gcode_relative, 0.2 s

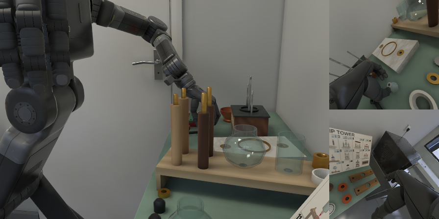R 287 -501 348, 0 0 -100, 50 -87 0, 96, tips 15 -12 123, 21 106 124, 4 106 125, -13 107 122, -28 104 102. L 427 186 65, 5 -2 -100, -97 25 -5, 26, tips 15 -26 124, 23 -68 125, 7 -67 125, -10 -40 66, -21 -39 60. Base. Camera 440 -759 377, -15 95 -26, 99 15 -3

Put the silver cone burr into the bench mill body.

T2 G91 G1 X0.2 Y0.6 Z-10.3
